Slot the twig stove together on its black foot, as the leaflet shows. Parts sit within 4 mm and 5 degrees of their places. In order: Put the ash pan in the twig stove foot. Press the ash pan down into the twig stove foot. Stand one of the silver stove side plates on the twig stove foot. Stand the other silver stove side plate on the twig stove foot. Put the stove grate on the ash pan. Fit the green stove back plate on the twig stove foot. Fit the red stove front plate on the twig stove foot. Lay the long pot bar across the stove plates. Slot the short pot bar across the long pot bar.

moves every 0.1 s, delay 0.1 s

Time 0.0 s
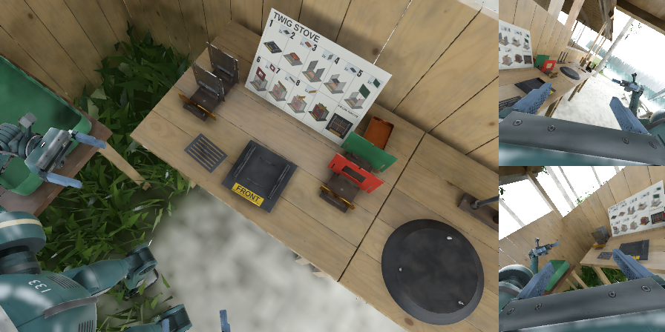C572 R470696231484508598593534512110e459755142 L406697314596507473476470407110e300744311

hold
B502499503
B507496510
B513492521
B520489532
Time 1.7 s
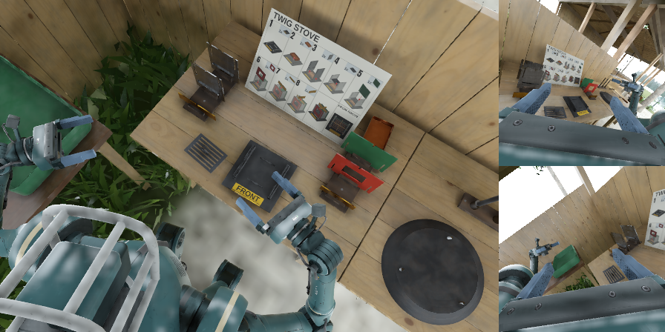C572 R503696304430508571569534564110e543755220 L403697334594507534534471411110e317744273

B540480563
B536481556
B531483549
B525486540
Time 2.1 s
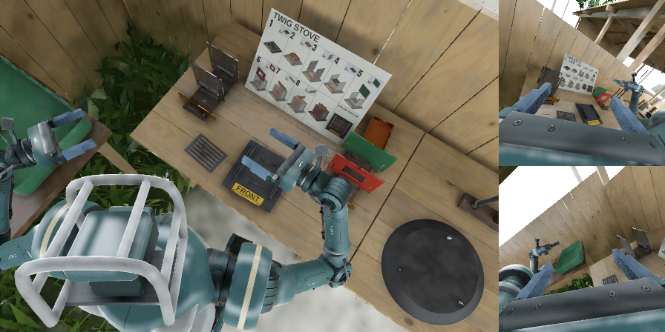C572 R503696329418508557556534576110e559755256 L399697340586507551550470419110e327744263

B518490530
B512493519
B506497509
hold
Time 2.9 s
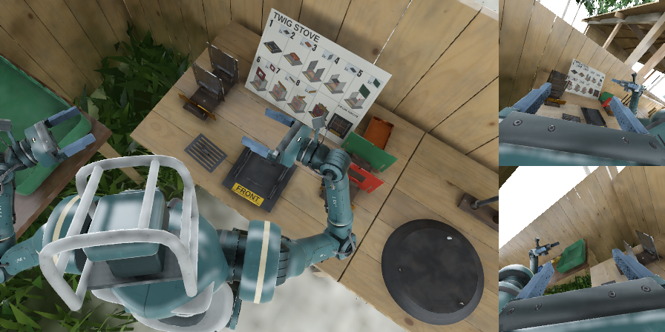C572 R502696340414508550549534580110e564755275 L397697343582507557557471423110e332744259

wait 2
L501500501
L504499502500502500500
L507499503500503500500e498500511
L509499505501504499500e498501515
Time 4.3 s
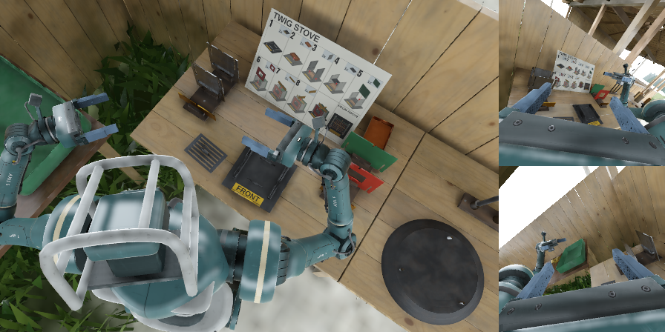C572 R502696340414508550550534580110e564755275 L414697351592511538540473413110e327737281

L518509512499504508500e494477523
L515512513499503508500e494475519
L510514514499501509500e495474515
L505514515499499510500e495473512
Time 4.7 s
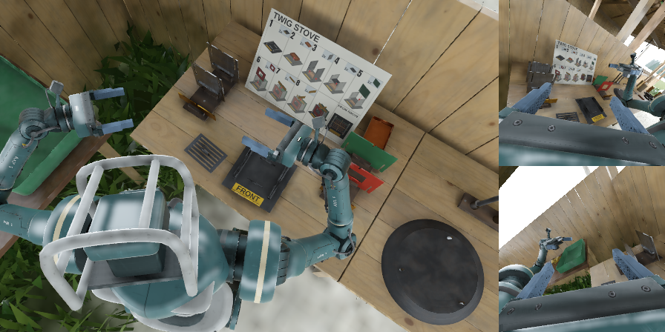C572 R502696340414508550550534580110e564755275 L421701356592522533538475411110e324727291

L500514515499498510500
L496515515499497509500
L493514515499496508500e496477500
L490513515500495508500e497479499
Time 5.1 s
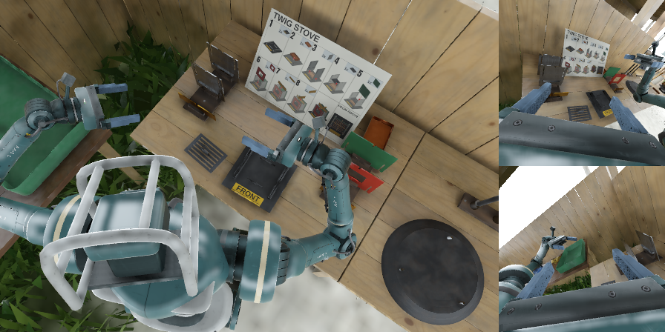C572 R502696340414508550549534580110e564755275 L421708363586537536545480413110e322716295

L488511513500495507500e498481498
L488510511499496506500e496484495
L489507509499496504500e498486496
L491505507500496503500e499490496
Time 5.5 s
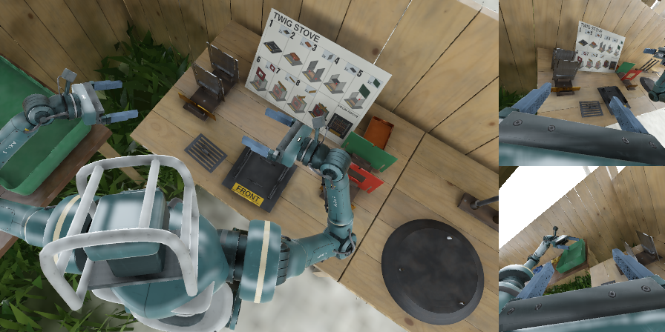C572 R502696340414508550549534580110e564755275 L415713369579545541552484416110e321707294

L493504505500498503500e498494498
Le499498499
hold
hold
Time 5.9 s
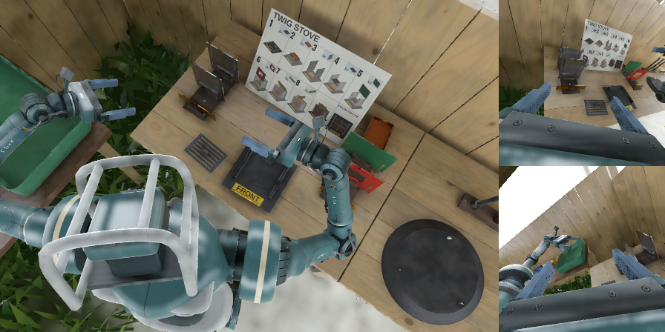C572 R502696340414508550549534580110e564755275 L413714371577547543555486418110e321704293

L500500500
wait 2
R500501502499500499500
R500502506498500498500
R501504510497499497500
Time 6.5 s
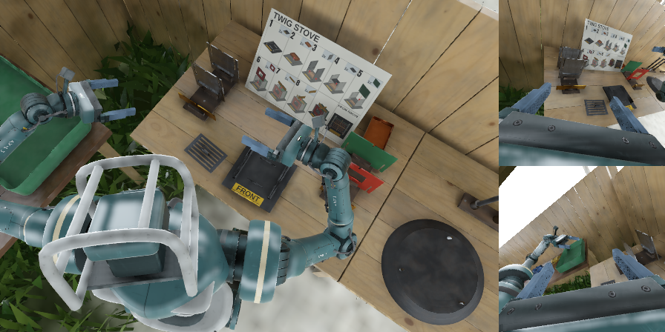C572 R502696341414509550550534580110e565754275 L413714370577548543555486418110e321705293

R502506514496499495500
R503509518494500493500
R505511522492501491500
R509514525491502489500
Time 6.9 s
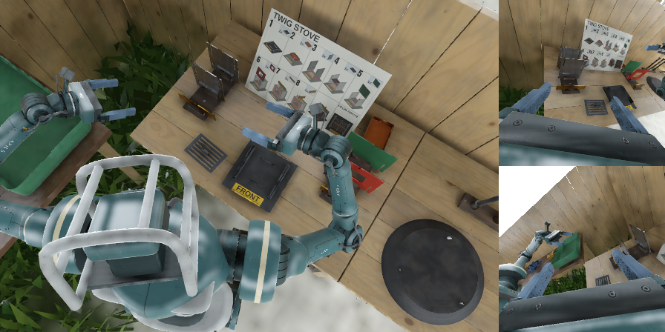C572 R502700348415520548552536578110e568749279 L413714370577548543555486418110e321705293

R515516528490503488500e515472513
R522518530488505486500e516467511
R529519530487508485500e515465508
R538519528487510485500e514464505
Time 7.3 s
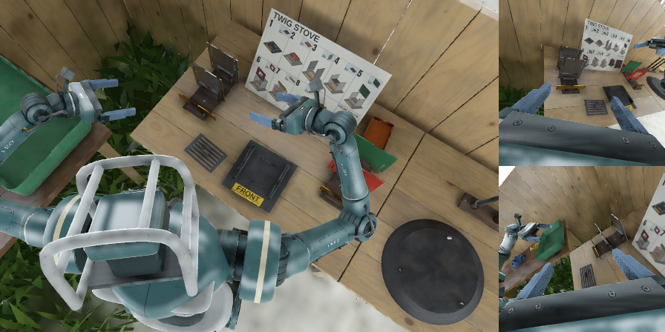C572 R510707361424545547564536568110e574737286 L413714371577548543555486418110e321705293

R548518525487513485500e514464500
R558516521486515486500e513463497
R567513515486517486500e512464493
R573511508486519487500e511466488
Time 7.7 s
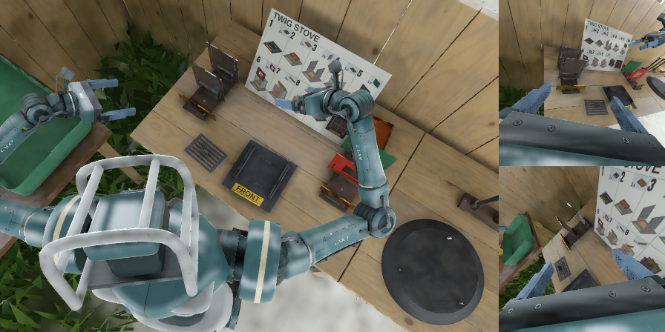C572 R533715371447570548583532546110e580721286 L413714370577548543555486418110e321705293

R577508500487521489500e509471486
R577505491488521492500e508474483
R575504484489521493500e507478482
R571503479490520495500e506483483
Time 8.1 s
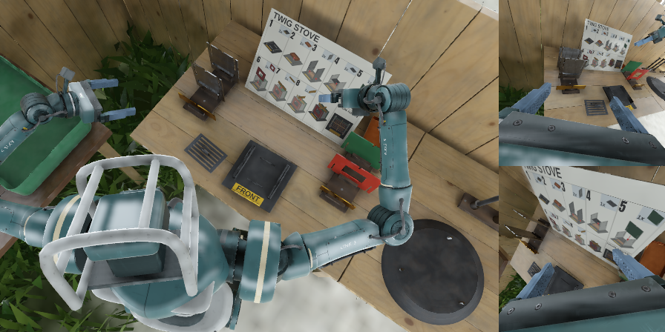C572 R567718370473585545596524512110e584708280 L413714371577548543555486418110e321705293

R563503475491518496500e504486484 Le499500500
R555502474492516498500e502488486
R545502475493514499500e501491486
R535502478495512499500e502495490
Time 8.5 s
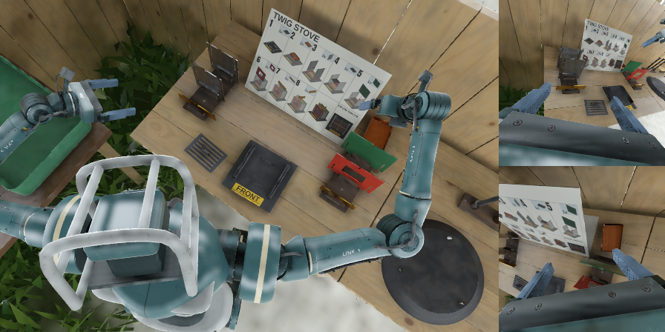C572 R594719360489592538597519483110e586701273 L413714370577548543555486418110e321705293

R525502483496509499500e501498493
R515502489497505500500e500497496
hold
R501500499
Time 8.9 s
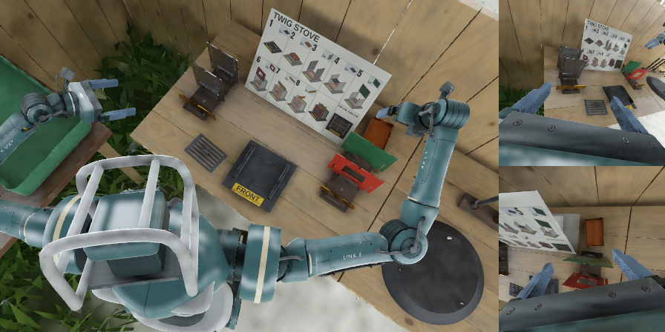C572 R604720353493594534594517471110e586699269 L413715370577548543555486418110e321705293

hold
hold
R502509503500501499482
R505520507500502497500
R509533511500504496500
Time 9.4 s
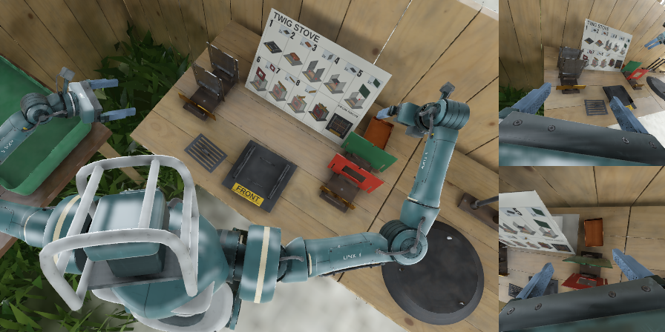C572 R604721354494594534594517471108e586700269 L413714370577548543555486418110e321705293

R511542514500505495500
R511546515500505495500
R511547516499505494500
R512547516499505494500
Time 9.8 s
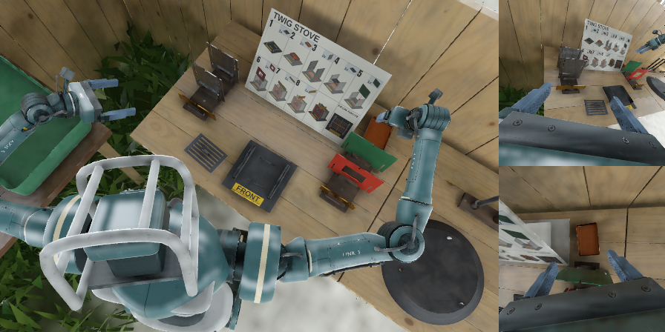C572 R608739360503594534593510465092e586703270 L413714370577548543555486418110e321705293

R511546515500504494500
R511541513500504495500
R509534511500504496500
R506524508500503497500
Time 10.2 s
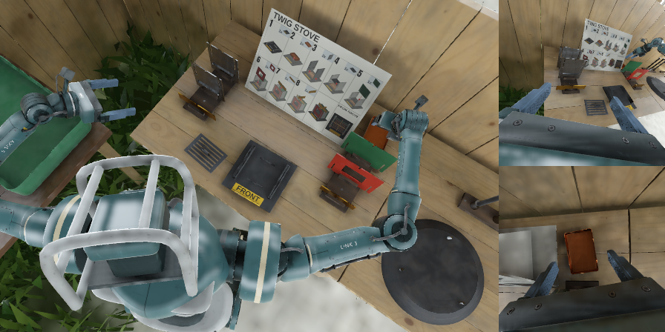C572 R613759366513594533591502458092e585708276 L413714370577548543555486418110e321705293

R503515505500502498500
R502507502
R501502500500500499500
hold
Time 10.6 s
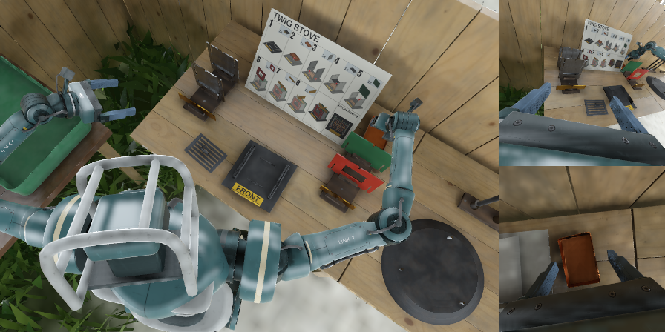C572 R615767369517593532589499455092e584710279 L413714371577548543555486418110e321705293

hold
hold
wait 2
R498509504
R496519508501500500500
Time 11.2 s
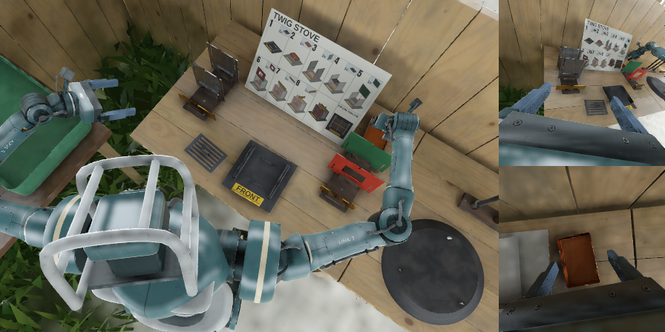C572 R615767369517593532590499456092e584710279 L413714370577548543555486418110e321705293

R496524509501501501500
R498523509e496504512
R499520507e496504510
R500514506
